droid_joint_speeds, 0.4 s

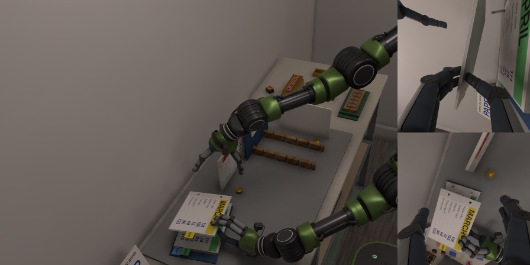R joints -46 57 28 -20 -35 -157, 651 320 190, 19 8 -98, -82 -54 -20, 126, tips 0 -75 145, 12 74 147, -12 74 146. L joints 42 2 70 71 -35 -96, 587 476 113, 97 -3 24, 24 17 -96, 0, tips 0 9 144, 12 -8 146, -12 -9 147. Torso joints 738. Base. Camera 97 1275 1243, 42 -65 -63, -88 -47 -10

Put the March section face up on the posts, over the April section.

[0.00, 0.00, 0.00, 0.00, 0.00, 0.00, 0.00, 0.000, 0.000, 0.000, 0.000, 0.000, 0.000, 0.000, 0.000, 0.000, -0.07, -0.01, -0.04, 0.09, 0.11, -0.09, 1.00, 0.000, 0.000, 0.000, 0.000, 0.000, 0.000, 0.000, 0.000, 0.000, 0.000, 0.000, 0.000, 0.000]
